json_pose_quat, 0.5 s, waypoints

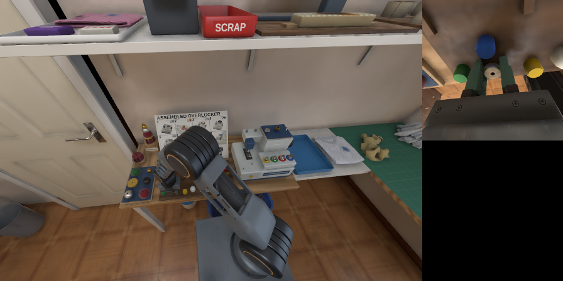R 359 309 28, 0 -1 -100, -3 -100 1, 25. Base. Camera 20 156 748, 68 -10 -73, -14 -99 0
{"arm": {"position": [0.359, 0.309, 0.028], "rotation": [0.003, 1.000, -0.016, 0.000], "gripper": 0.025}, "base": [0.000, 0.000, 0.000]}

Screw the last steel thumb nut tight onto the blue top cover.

{"arm": {"position": [0.362, 0.162, 0.134], "gripper": 0.001}}
